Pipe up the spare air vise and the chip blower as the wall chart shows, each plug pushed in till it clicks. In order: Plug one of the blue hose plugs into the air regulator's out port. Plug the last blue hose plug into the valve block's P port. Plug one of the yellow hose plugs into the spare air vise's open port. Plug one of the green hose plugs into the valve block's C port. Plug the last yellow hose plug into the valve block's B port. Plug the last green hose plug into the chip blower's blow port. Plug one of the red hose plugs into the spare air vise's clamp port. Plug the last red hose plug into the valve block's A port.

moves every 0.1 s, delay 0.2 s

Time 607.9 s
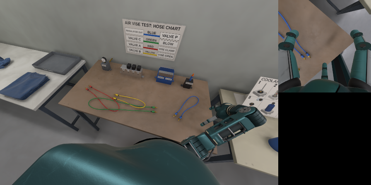C553 R614654308503600502479502402148t500416653i573542653m427542653e554627265

hold
R500498500
R500492500e500492500
R500484500e500483500
R500477500e500477500
R499473500e501476501
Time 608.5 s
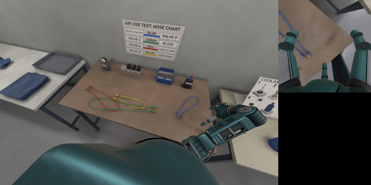C553 R614654308503600502479502402148t500416653i573542653m427542653e555627265

R500473500e501477501
R500477500e501478500
R500479500e500479500
R500480500e500479500
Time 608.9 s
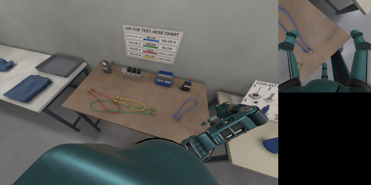C553 R614652308503600502479503402148t500416653i573542653m427542653e555626265

R500479500e500479500
R500480500e500479500
R500482500e499480499
R500489500e498484499
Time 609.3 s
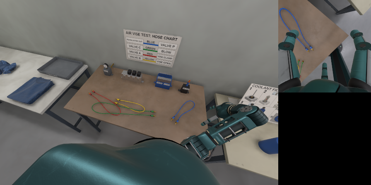C553 R614652308503600502479502402148t500416653i573542653m427542653e555626265

hold
hold
hold
R500498500
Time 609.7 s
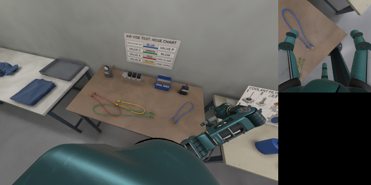C553 R614655308503600502478502402148t500416653i573542653m427542653e554627265

hold
R500499499499499499500t500504500i496498500m504498500
R501500496498496498500t500510500i492495500m508495500
R502501493495491495500t500512500i490494500m510494500
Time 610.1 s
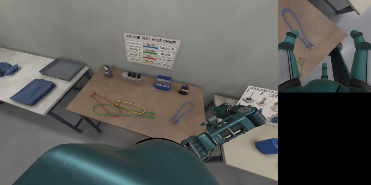C553 R614654307503600501479502402148t500417653i572542653m428542653e554627265

R505502487491485491500t500510500i491495500m509495500
R507504484489480487500t500507500i491495500m509495500
R509505482488477486500t500505500i491495500m509495500
R510506483487476486500t500505500i491495500m509495500
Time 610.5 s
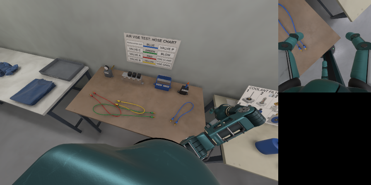C553 R616655302516598492498492400122t500430653i560535653m440535653e553628265

R511507484486476486500t500506500i491495500m509495500
R511507486486476487500t500507500i490494500m510494500
R511508488486475488500t500508500i490494500m510494500
R511508489487475488500t500508500i490494500m510494500
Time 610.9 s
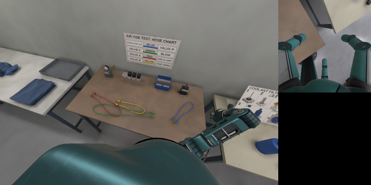C553 R621658295540590484529471409101t500437653i549528653m451528653e550631264

R509509491487475488500t500508500i490494500m510494500
R508509492487474489500t500508500i490494500m510494500
R507509495487473490500t500508500i489494500m511494500
R507509496487473491500t500511500i489494500m511494500
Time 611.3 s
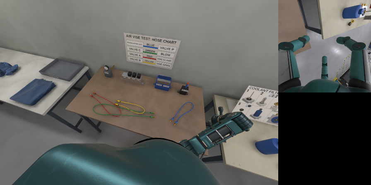C553 R626661291560579486552449432076t500447653i537521653m463521653e546634262

R506509498487474493500t500512500i489494500m511494500
R505510499487473494500t500512500i489493500m511493500
R503510501487473494500t500513500i489494500m511494500
R501510501487472494500t500513499i494497499m506497499
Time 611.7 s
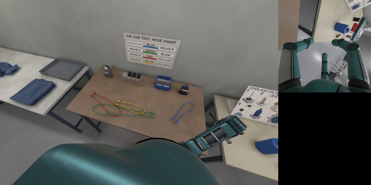C553 R629665291571570498566432467047t500461653i525514653m475514653e543637260

R500509502487472495500t500513499i496498499m504498499
R498510502487472497500t500502499i496498498m504498498
R497510503488472498500t500509496i485491493m515491493
R495510502488472499500t500503500i499500500m501500500
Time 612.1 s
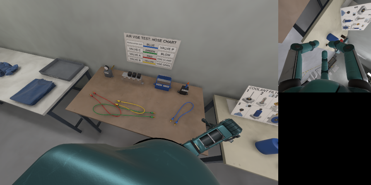C553 R629669292573566515566425508027t500475652i518510652m482510652e541638259

R494509501488472499500t500502501
R492509501488471500500t500500503
R490509500489471502500t500501500i499500500m501500500
R488509499489471503500t500511495i486492493m514492493
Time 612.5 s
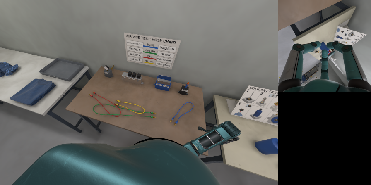C553 R626673293564570532554429546022t500478652i516509652m484509652e540639257

R487509497489472504500t500502500i501501501m499501501
R485509495489472505500
R484508494489472505500
R483508492489472506500
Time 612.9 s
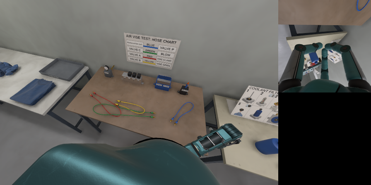C553 R620677292544579543532441574015t500482652i513507651m487507651e541639257

R482508490489472507500
R481508488489472509500
R480509486489472509500
R480509484489473510500
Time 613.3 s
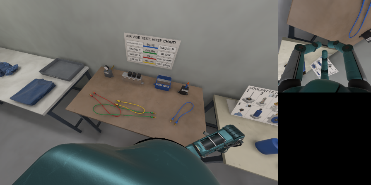C553 R612681288517589543504456590022t500481652i517510653m483510653e543638256

R480509481490473511500
R481508480490473512500
R481508478490474513500
R481508476489474514500
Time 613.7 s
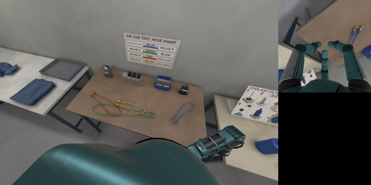C553 R602685280487595530473468591022t500481652i517510653m483510653e544637256

R480508474489475514500
R480509474490475515500
R481510472489476517500
R483510470489478519500
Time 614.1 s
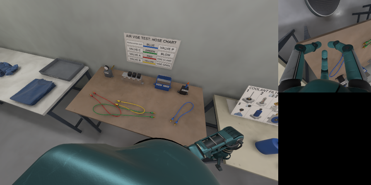C553 R593688269461592506447472580022t500481652i517510653m483510653e545636257

R483509469488480520500
R485509468489482520500
R487509471490485519500
R489508475491489516500
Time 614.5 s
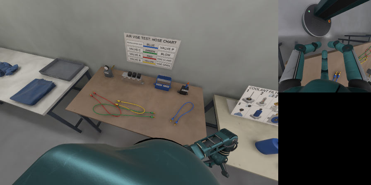C553 R586692255439576477434467567022t500481652i517510653m483510653e548634257

R493505483494492511500
R496503490497496507500
hold
hold
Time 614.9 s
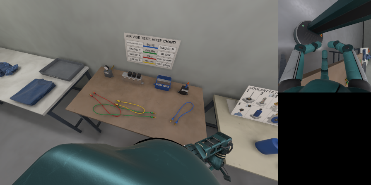C553 R582694246429561463433460563022t500481652i517510653m483510653e551632258

hold
hold
B501500505
B503500514
B505500527
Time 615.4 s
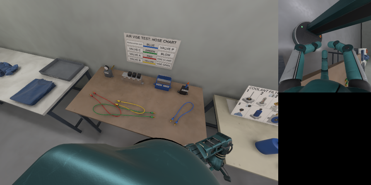C553 R582694246429560463433460563022t500481652i517510653m483510653e552632258

R500501501499499500500 B508500540
B510500551
R500500502 B512501561
B513501568
